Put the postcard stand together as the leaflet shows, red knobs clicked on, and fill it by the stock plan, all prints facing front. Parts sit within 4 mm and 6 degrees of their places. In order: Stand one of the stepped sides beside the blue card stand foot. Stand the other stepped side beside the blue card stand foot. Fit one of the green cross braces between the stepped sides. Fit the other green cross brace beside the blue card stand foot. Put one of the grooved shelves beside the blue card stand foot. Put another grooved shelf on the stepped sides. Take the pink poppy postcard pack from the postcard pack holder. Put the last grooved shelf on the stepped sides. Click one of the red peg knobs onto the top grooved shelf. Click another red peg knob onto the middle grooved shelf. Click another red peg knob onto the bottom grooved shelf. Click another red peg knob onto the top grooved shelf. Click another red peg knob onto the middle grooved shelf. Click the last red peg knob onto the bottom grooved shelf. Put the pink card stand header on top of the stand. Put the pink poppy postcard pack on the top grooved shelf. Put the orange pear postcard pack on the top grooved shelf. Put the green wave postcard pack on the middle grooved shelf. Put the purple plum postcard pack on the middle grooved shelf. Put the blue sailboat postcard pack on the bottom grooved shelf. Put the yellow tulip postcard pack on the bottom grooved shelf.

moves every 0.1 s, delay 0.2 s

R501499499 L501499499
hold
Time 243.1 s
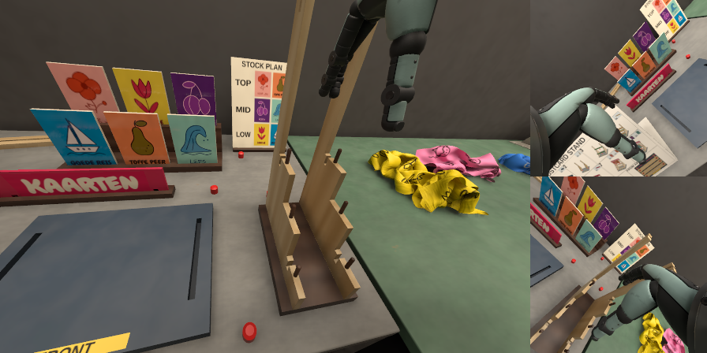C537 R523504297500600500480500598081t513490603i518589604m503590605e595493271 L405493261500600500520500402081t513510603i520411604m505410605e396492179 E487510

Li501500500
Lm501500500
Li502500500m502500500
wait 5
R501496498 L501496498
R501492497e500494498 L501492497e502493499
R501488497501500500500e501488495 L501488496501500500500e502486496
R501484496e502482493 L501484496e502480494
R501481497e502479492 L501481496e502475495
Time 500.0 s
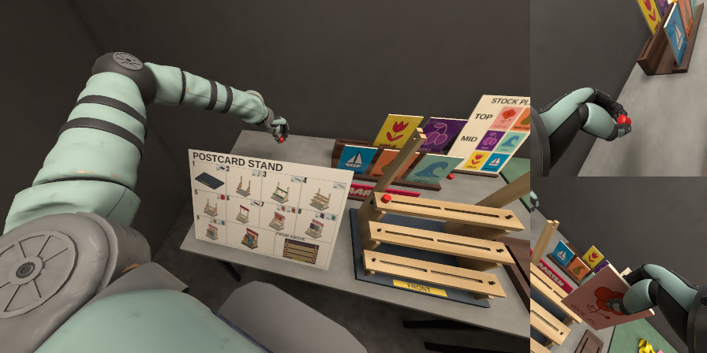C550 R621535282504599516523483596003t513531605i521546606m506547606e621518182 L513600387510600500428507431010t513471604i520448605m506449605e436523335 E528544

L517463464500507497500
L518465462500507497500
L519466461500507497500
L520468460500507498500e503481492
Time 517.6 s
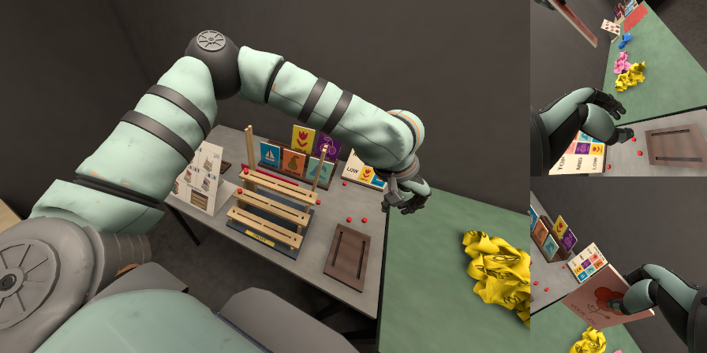C546 R625536289504599516523483596003t513531605i521546606m506547606e626525192 L572582311499600500400499493028t513481605i520440605m505440605e482517332 E528544

L508536530501490499500
L507539528501491500500
R498498499 L506540526500492499500
L505540524501492499500
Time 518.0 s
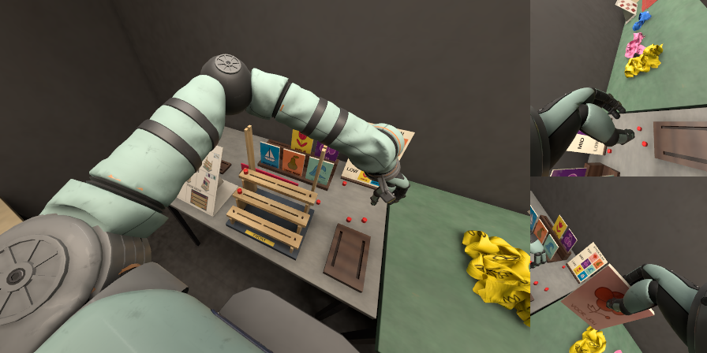C546 R625537290504599516523483596003t513531605i521546606m506547606e626525192 L576597324499600500403499477030t513482605i520440605m505439605e485527333 E528544

L506541523501492499500
L506542523501493500500e514532495
L505543522501493500500e514533493
L505543520501492499500e513536491
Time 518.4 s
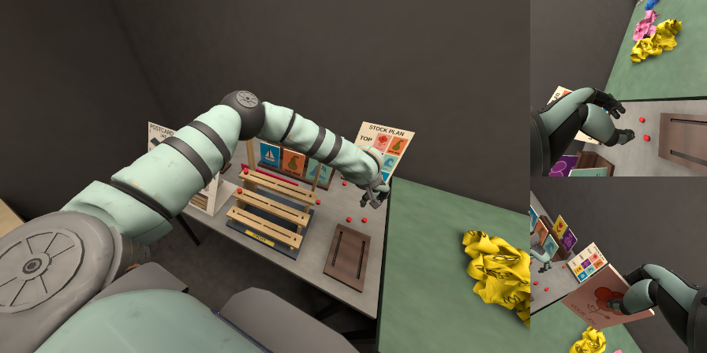C546 R625536289504599516523483596003t513531605i521546606m506547606e626525192 L580616335499600500406499466030t513482605i520440605m505439605e490541333 E528544

L505544518500492499500e514538488
L503543515500492499500e514537485
L502541511501492499500
L501532506501494499500
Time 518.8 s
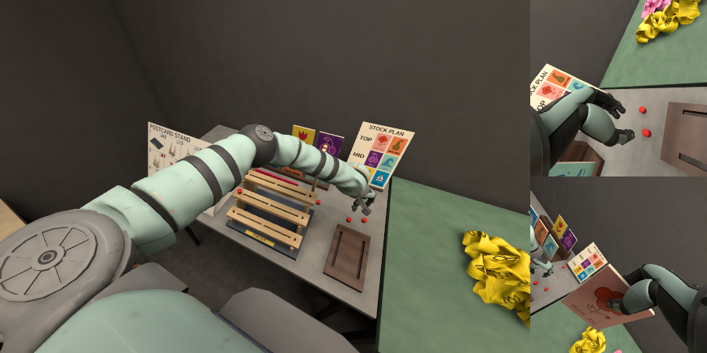C546 R625537289504599516523483596003t513531605i521546606m506547606e626525192 L582636344500600499411499455030t513482605i520440605m505439605e496557328 E528544

L500523502501496500500
L499511500501497500500
L498502499
hold
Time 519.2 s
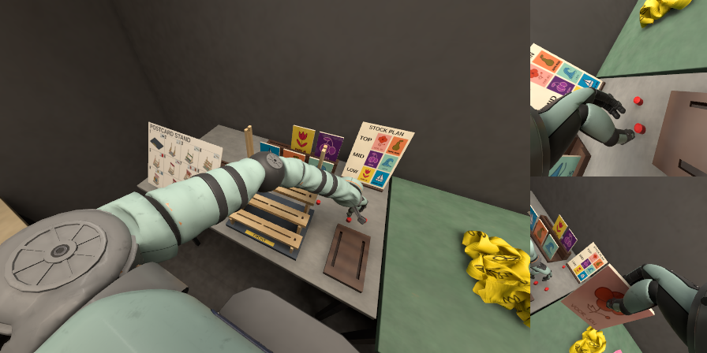C546 R625537289504599516523483596003t513531605i521546606m506547606e626525192 L583647346500600500414500448030t513482605i520440605m505439605e499566322 E528544

hold
L499506499
L499515499
L499517499
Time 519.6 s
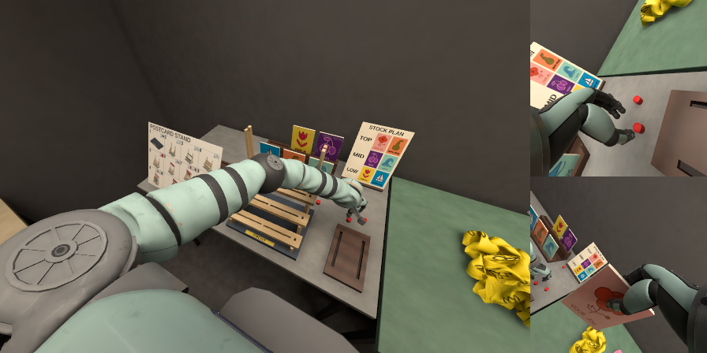C546 R625537289504599516523483596003t513531605i521546606m506547606e626525192 L583649346500600500414500448030t513482605i520440605m505439605e499568322 E528544

L498516498
L498515499
L498512499
L498506499
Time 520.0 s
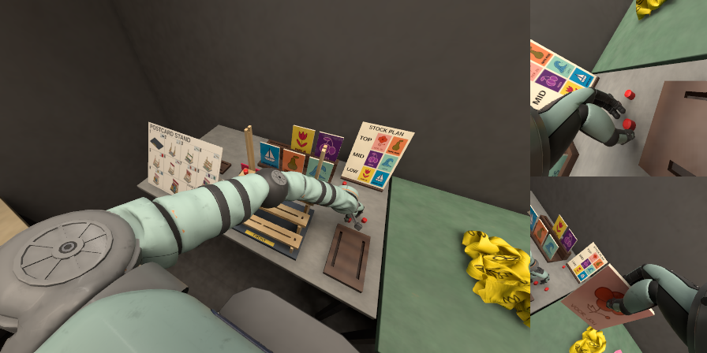C546 R625537289504599516523483596003t513531605i521546606m506547606e626525192 L583657346500600500414500448030t513482605i520440605m505439605e501575316 E528544

hold
hold
L498498499
hold
